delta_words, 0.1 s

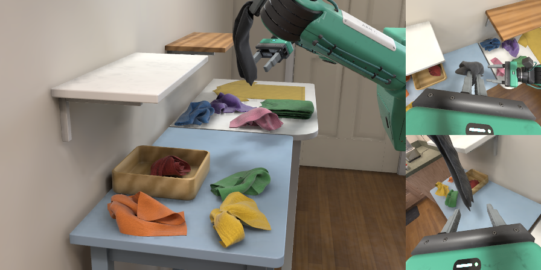R 180 265 1538, -59 53 -61, -68 9 73, 64. L 151 78 1430, -44 79 42, 70 1 72, 7. Base. Camera 1328, 0 31 95, 100 -1 0

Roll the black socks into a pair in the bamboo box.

R right 0 L left 2 up 9 ccw 1 close 1 B500500500
